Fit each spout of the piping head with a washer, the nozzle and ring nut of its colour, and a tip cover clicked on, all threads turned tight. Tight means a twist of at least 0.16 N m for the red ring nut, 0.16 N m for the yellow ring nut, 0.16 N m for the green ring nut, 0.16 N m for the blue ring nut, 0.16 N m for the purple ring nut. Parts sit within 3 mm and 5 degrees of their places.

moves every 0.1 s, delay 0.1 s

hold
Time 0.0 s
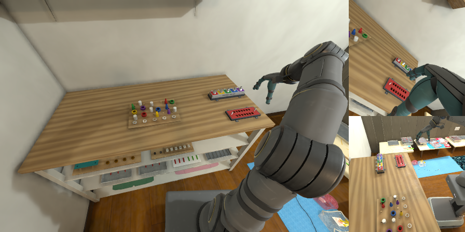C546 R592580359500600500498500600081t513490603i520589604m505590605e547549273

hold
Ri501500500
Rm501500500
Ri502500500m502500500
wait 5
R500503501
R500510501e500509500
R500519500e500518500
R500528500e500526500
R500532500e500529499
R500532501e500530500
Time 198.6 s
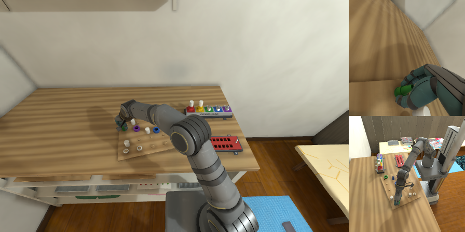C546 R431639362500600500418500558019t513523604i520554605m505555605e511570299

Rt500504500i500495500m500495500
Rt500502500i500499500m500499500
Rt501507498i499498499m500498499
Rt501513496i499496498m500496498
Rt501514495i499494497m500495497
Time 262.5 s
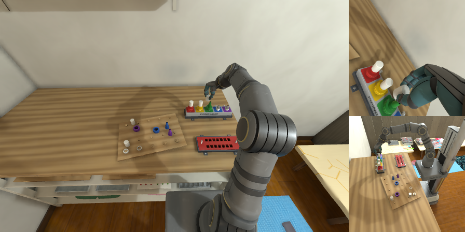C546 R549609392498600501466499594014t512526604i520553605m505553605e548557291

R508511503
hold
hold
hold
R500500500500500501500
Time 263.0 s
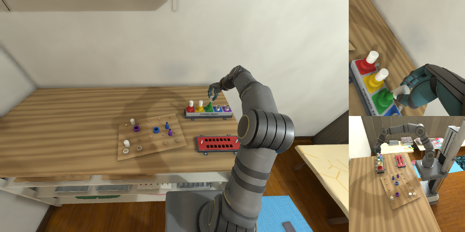C546 R554612394498600501467498594014t512526604i520553605m505553605e550559294

hold
hold
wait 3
R499500500
hold
hold
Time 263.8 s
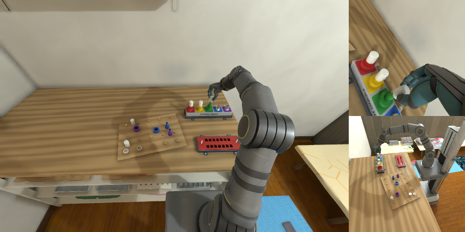C546 R554613394497600501467498594014t512526604i520553605m505553605e550559294

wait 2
R500503500
R500506500
R499511500
R500514500
R500515500
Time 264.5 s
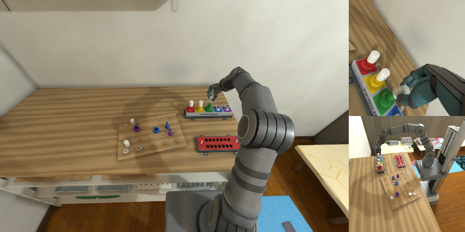C546 R553614394497600501467498594014t512526604i520553605m505553605e550559294

R500514500500500499500
R500512500
R500509500
R500506500
hold
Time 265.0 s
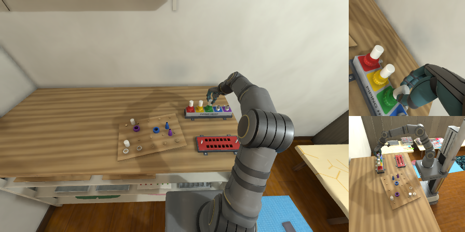C546 R553619394498600501467499594014t512526604i520553605m505553605e550559294

hold
hold
hold
Rt500510497i500495498m500496498
R500499500500499500500t501500500i500499500m500499500
R500498500t500499500i500501500m500501500
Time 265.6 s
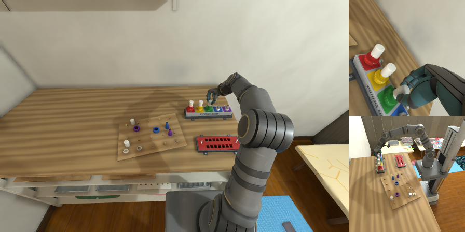C546 R553620394498600501467498594015t512525604i520553605m505553605e550559294

R500496500500500500500t500498500i499502500m500502500
R501492500500501499500t500499500i499502500m500502500
R501487500499501498500t500498500i500503500m500503500
R500485500t500495500i500506500m500506500
R500485500m500505500
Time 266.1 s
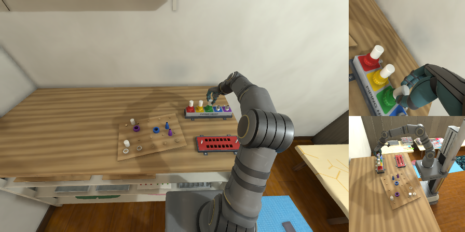C546 R553618394499600501467499594020t512523605i519555605m505555605e550559294

R501489500
R501493500
hold
Rt500504500i501497500m500498500
Rt500506500i501495500m500495500
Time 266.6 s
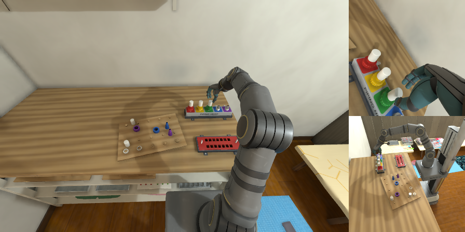C546 R553614394500600500467500594030t512518605i519561605m505560605e549558294

Rt500506500i500495500
Rt500505500i500494500m500495500
Rt500504500i500494500m500495500
Rt500504500i500494500m500495500
Rt500505500i500494500m500495500
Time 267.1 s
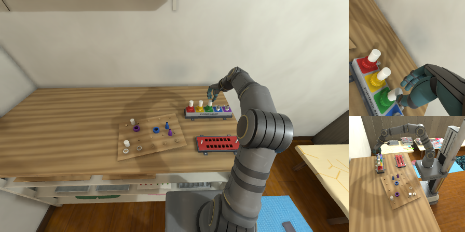C546 R553614394500600500467500594016t512525605i520553606m505554605e549558294

Rt500505500i500495500m500495500
Rt500503500i500498500m500498500
Rt501506498i499496499m500497499
Rt500502500i500499500m500498500
R500503500t501506498i499496499m500497499
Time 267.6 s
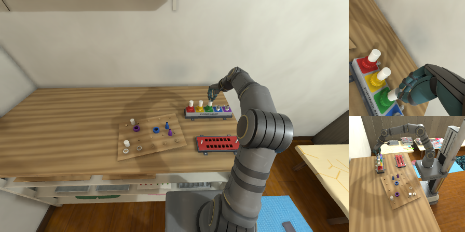C546 R553614394500600500467500594004t513531604i520547606m505548605e549558294

R500506500t501512496i499494498m500495498
R500509500t500499500i500501500m500500501
R500510500m500501501
R501511500
R501514500t500497501
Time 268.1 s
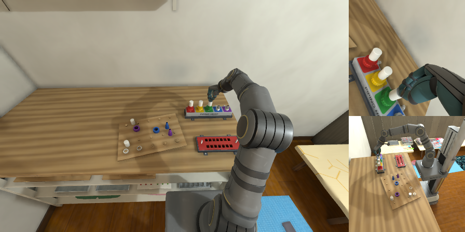C546 R553616394500600500467500594000t513535603i520545605m505545605e550559294

Ri501503501m500502501
Rt500497502
Rt500496502
Ri501504501m500503501
Rt499494502
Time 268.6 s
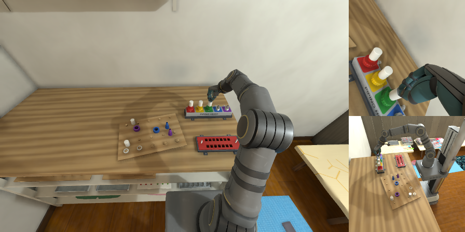C545 R553616394500600501467499594000t513536603i520545605m505546605e550559295

Rt499493502i501505501
Rt499492503i501504502m500503502
Rt499489503i501506502m501504502
R501509501t499486502i501508502m501506502
R501503501t499487502i501507502m501504502
R501498501t499482502i501511502m500509502
R500493500t499493501i501508502m500506502
R498488499t500497499i500513500m500511500
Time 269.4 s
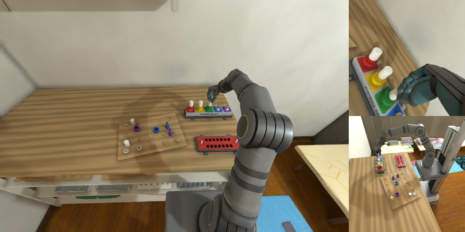C546 R553616394500600501467499594012t512525606i520549606m506550606e550559294

R495484497t501496499i499510499m500515499
R485486490500498500500t501495499i499507499m500509499
R473492482500497500500i500502499m500503499
R458499473500495500500
R448505465500494500500t500499500m500498500
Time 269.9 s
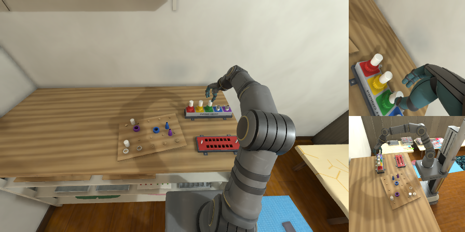C546 R550612391500600500466500594033t513518605i520562606m506564605e548557291

R441509460500494500500
R437511458500493500500
R436512457499493500500
R436512457499493500500
R436512457499493500500
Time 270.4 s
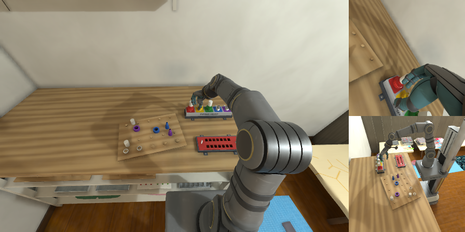C546 R528614377500600501458499591032t513517605i520561605m506562605e541551278

R436512457500493500500
R436512457500493500500
R437512457500493500500
R436512458499493500500
R437511458499493500500
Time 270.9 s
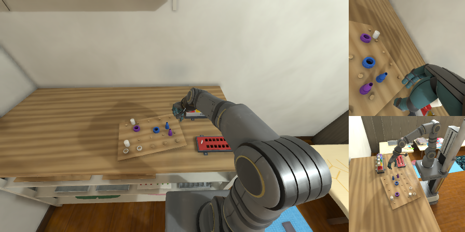C546 R503619361500600501450500587032t513517605i520561605m506562605e537548267

R436511458499493501500
R436512457500493501500
R437512458500493501500
R438511458500493500500
R443510462500493500500
